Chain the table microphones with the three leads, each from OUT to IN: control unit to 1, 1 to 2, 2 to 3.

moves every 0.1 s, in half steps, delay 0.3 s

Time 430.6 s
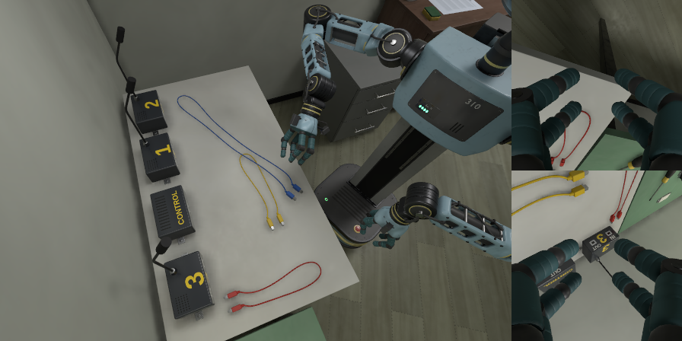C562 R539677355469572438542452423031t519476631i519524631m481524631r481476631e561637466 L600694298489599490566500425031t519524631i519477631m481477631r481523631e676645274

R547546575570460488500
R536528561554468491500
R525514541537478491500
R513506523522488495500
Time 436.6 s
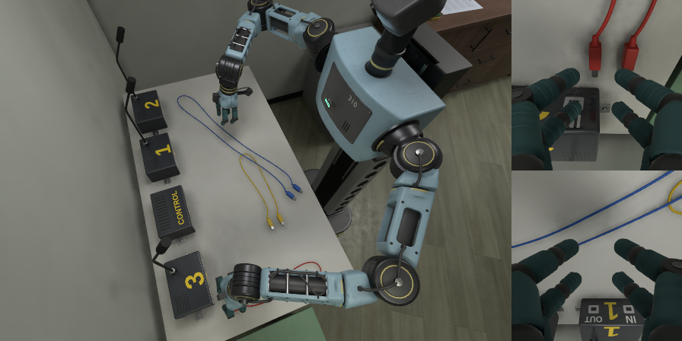C562 R481694410486599495536500407031t519476631i519524631m481524631r481476631e514638485 L490710256476597490537500407031t519524631i519477631m481477631r481523631e579645262

L492526499t500495500i500505500m500505500r500495500
L485552497500502500500
L481562495t500495500i500505500m500505500r500495500
L483552495t500495500i500505500m500505500r500495500
L492532496t500495500i500505500m500505500r500495500
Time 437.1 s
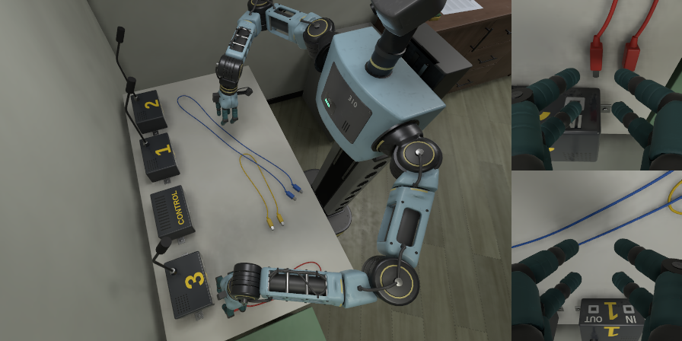C562 R481694410486599495536500407031t519476631i519524631m481524631r481476631e514638485 L489711256476597491537500407026t519521631i519479631m481479631r481521631e577646263

L497514500t500495500i500505500m500505500r500495500
Lt500495500i500505500m500505500r500495500
Lt500495500i500505500m500505500r500495500
Lt500500499i500500499m500505500r500495500
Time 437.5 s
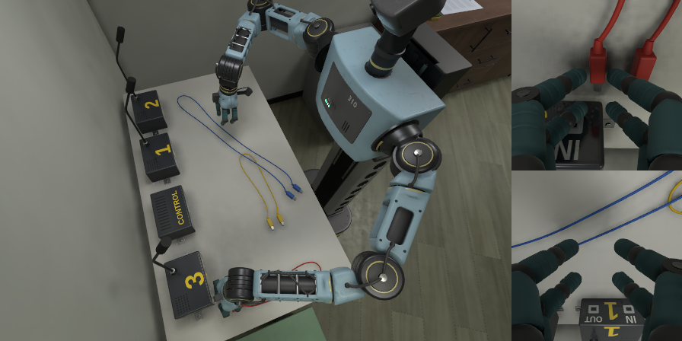C562 R480694410486599495536500407031t519476631i519524631m481524631r481476631e514638485 L486720255476597491536500407014t519515631i519485631m481485631r481516631e574649265

Lt500501499i500500499m500505500r500495500
Lm500505500r500495500
Lm500505500r500495500
Lt500491497i500514495m500513494r500488494
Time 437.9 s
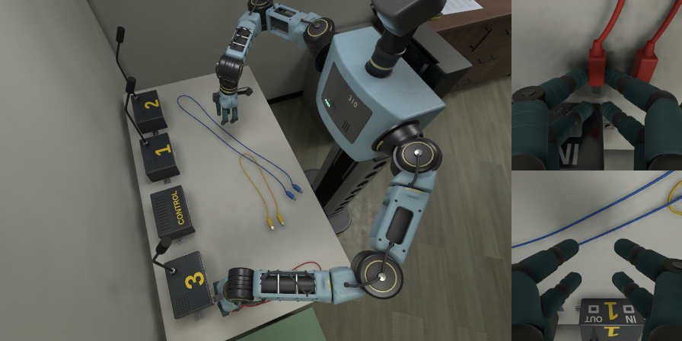C562 R481694410486599495536500407031t519476631i519524631m481524631r481476631e514638485 L486720255476597491536500407012t519514631i519486631m481490631r481510631e574649265

Lt500474486i500537475m500535473r500466473
Lt500463472i500549451m500546447r500454448
Lt500461467i500550442m500546439r500454440
R504500486496500501500t500499500i500501500m500501500r500499500 L503496500t500462469m500546440
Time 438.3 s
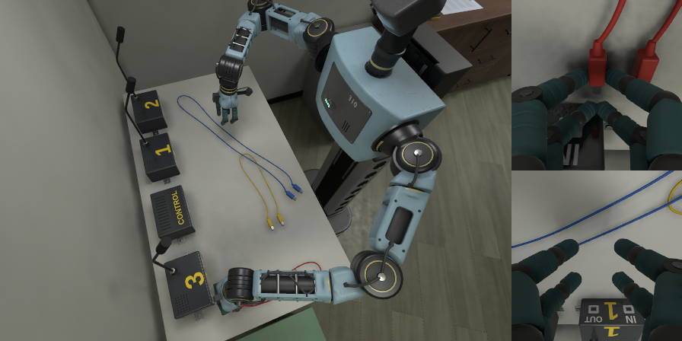C562 R481694410486599495536500407031t519476631i519524631m481524631r481476631e514638485 L486720255476597491536500407009t519513630i519488631m481495631r481506631e574649265

R509500460488502502500 L503494500500502500500r500455441
R516502424480504503500 L504478502
R523502387471504502500i500501500m500501500r500499500 L502452503501502502500t500463470r500455442
R527502364464506503500 L501430520508500504500
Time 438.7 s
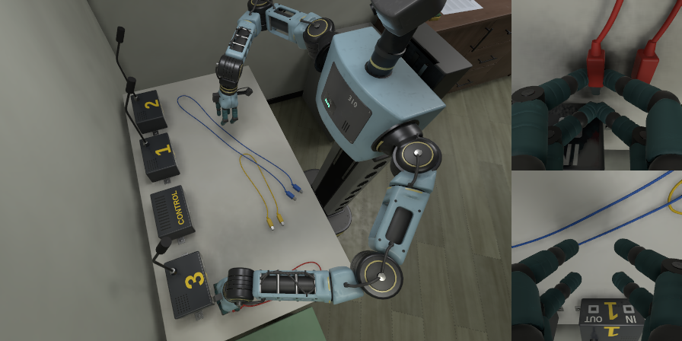C562 R481694409486599494536499407032t519476631i519524631m481524631r481476631e513639485 L486720255476597491536500407006t519510629i519488630m481496630r481504629e574649265

R531502350460506504500 L499420550521500507500
R532502344458508505500 L495430583536500510500
R534504343458506508500 L493448613550500514500e517496492
R534504343458506508500e470552414 L492464631556500516500
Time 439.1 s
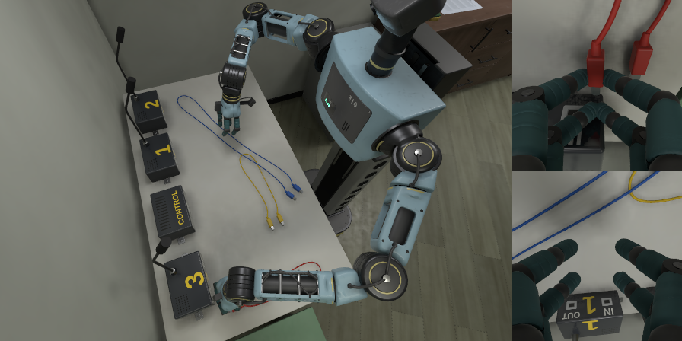C562 R484694391484597480533486407033t519475631i519525631m481525631r481475631e507645476 L486712257475597493536502407006t519510629i519488630m481496630r481504629e576646263

R534504343456506509500 L493476639559500520500
R532502344456508509500 L492480644561500523500
R532502344456508509500 L492482644561500523500
R531502355459506510500 L490482646563500524500
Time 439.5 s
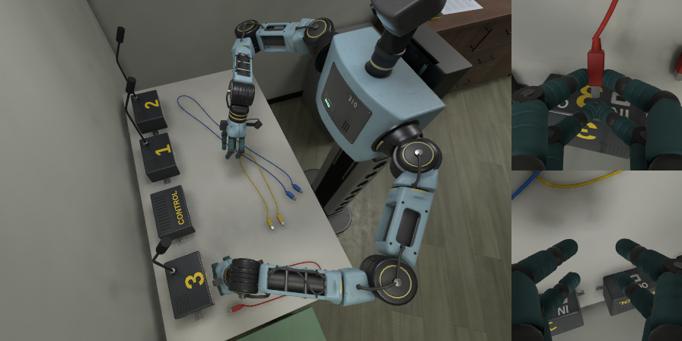C562 R488695366480589460531467411033t519475631i519525631m481525631r481475631e502654462 L485704275467593517535528411006t519510629i519488630m481496630r481504629e580646262

R527502376466506509500 L492482644563500524500
R520502410475504507500 L491484637558498525500
R513500449 L493486623551498523500
L495490593539498517500
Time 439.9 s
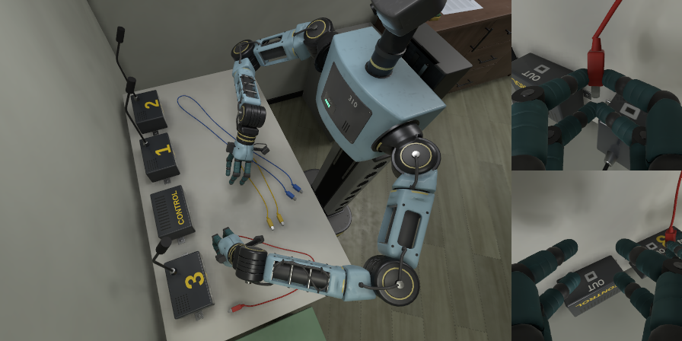C562 R493696341474577442529449419034t519475631i519525631m481525631r481475631e501663447 L483701298457578545529559425006t519510629i519488630m481496630r481504629e583652263

L498492558t500464471i500550441
L500496528512500506500
R500500500498500501500
hold
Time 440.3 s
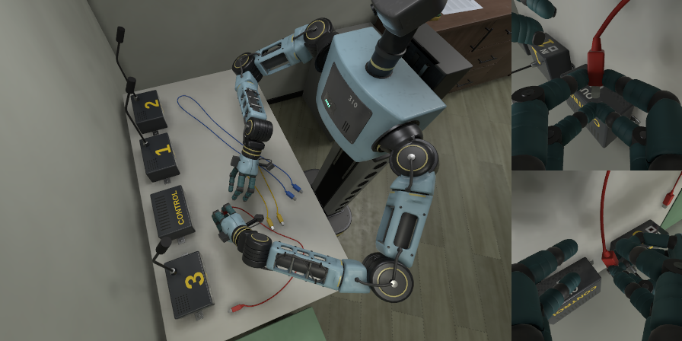C562 R495696332472572436529443423034t519475631i519525631m481525631r481475631e502665442 L481699317448558563522580444006t519510629i519488630m481496630r481504629e584659266

hold
R495506504493480513500t500505500i500495500m500495500r500505500
R488516504486462524500
R483524501481452531500t500505500i500495500m500495500r500505500
